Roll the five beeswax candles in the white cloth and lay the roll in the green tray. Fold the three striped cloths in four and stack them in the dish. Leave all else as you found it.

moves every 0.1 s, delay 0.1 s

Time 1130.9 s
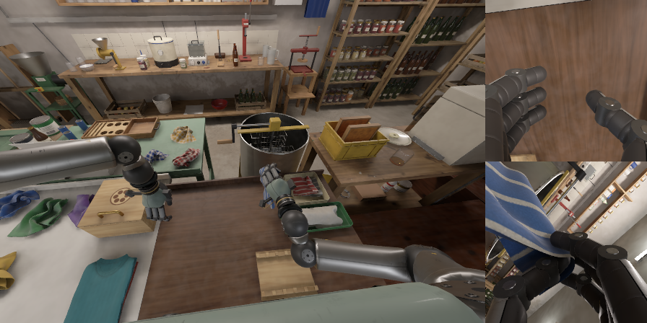C547 R528621357482508598428431493000t500495644i523494644m500510650r477498644e611617270 L426646326500600500506500600040t500530645i523472647m500472647r477472647e375549281

R482499491500499501500e482517490
R481500492499499501500e482516492
R482500492e481514496
R482502493500499500500e481514493
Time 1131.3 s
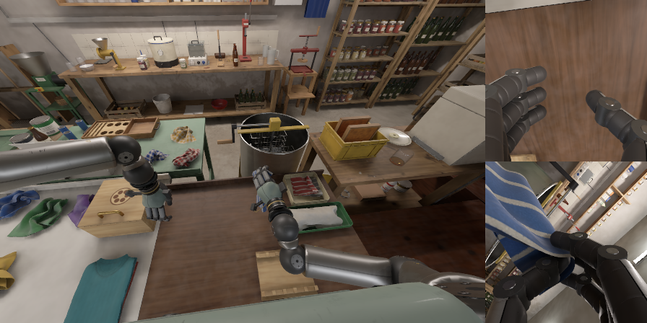C547 R519621354482509598429430493000t500495644i523494644m500510650r477498644e603624266 L426647326500600500506500600040t500530645i523472647m500472647r477472647e375549282

R481503494e480515488
R481503494500499500500
R481503494
R482504494500499500500
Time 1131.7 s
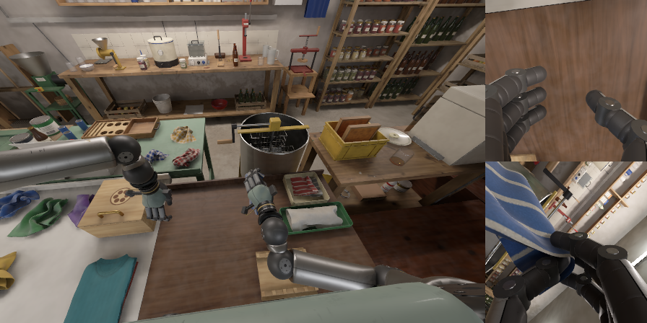C547 R511622351480509598429430492000t500495644i523494644m500510650r477498644e594629262 L426646327500600500506500600040t500530645i523472647m500472647r477472647e375549282

R481503494
R481503494500499500500
R482503494
R483503495500499501500
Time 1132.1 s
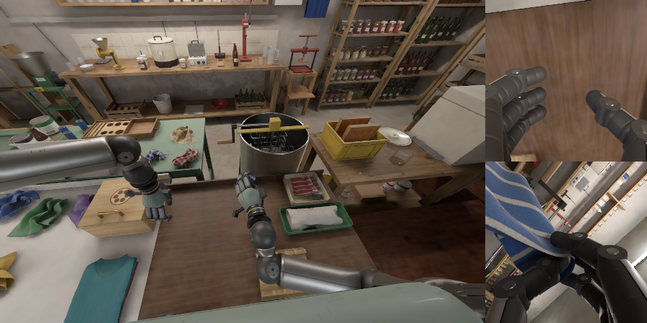C547 R503624349479509597429430492000t500495644i523494644m500510650r477498644e586633261 L426647327500600500506500600040t500530645i523472647m500472647r477472647e375549282

R482504495
R482503494500499500500
R483503494
R490502496
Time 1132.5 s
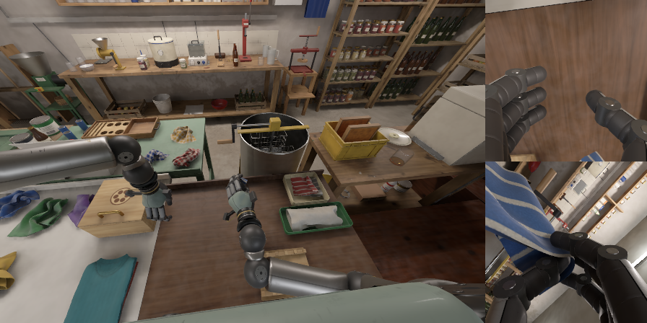C547 R494626347478509597429430491000t500495644i523494644m500510650r477498644e579635260 L426647326500600500506500600040t500530645i523472647m500472647r477472647e375549282

hold
hold
hold
hold
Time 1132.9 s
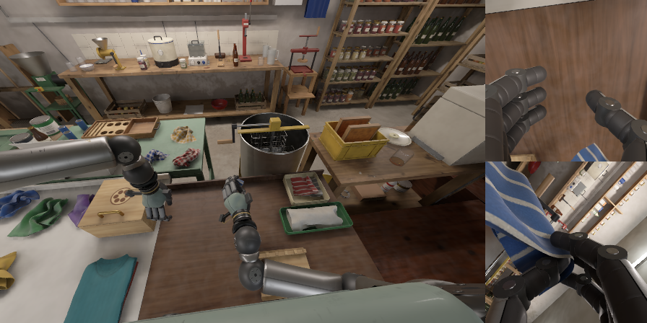C547 R493627347478509597429430491000t500495644i523494644m500510650r477498644e578635260 L426647327500600500506500600040t500530645i523472647m500472647r477472647e375549282

hold
R502499499
hold
hold
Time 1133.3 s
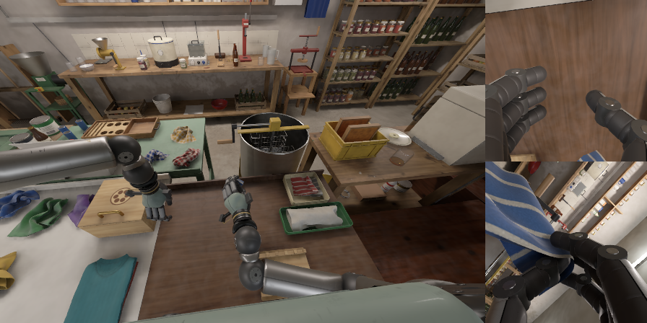C547 R493627347478509597429430491000t500495644i523494644m500510650r477498644e579635260 L426647327501600500506500600040t500530645i523472647m500472647r477472647e375549282

hold
hold
hold
hold
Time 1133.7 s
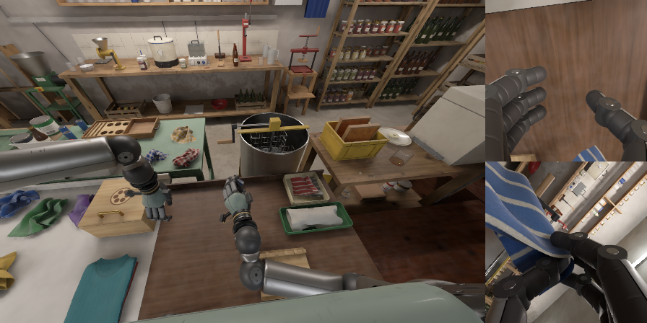C547 R493627347478509597429430491000t500495644i523494644m500510650r477498644e578635260 L426647327501600500506500600040t500530645i523472647m500472647r477472647e375549282

hold
hold
hold
R500499499
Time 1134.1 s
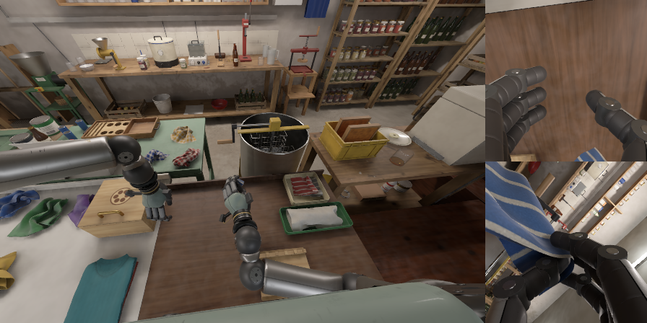C547 R493627347478509597429430491000t500495644i523494644m500510650r477498644e578635260 L426647327501600500506500600040t500530645i523472647m500472647r477472647e375549282

R493500497501499500500
R485502495e485505490
R482503494e481506488
R482504494500499500500
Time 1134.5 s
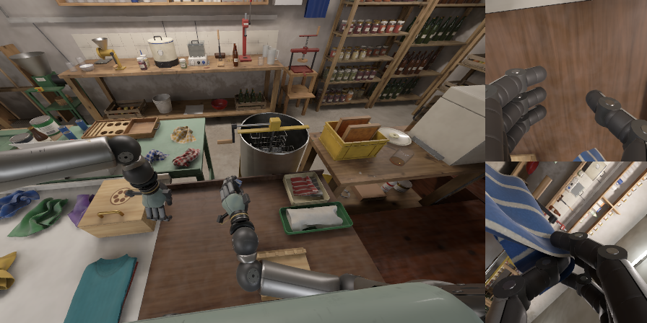C547 R488628346477509597429430490000t500495644i523494644m500510650r477498644e573637257 L426646326500600500506500600040t500530645i523472647m500472647r477472647e375549281

R482504495
R482504495500499500500
R482503494
R483503494500499500500
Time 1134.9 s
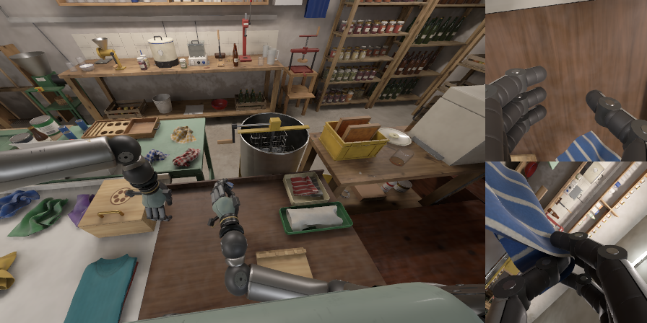C547 R480630344476509597429430489000t500495644i523494644m500510650r477498644e566638255 L426647327500600500506500600040t500530645i523472647m500472647r477472647e375549282

R483503494
R482503494500499500500
R484503495
R487502496
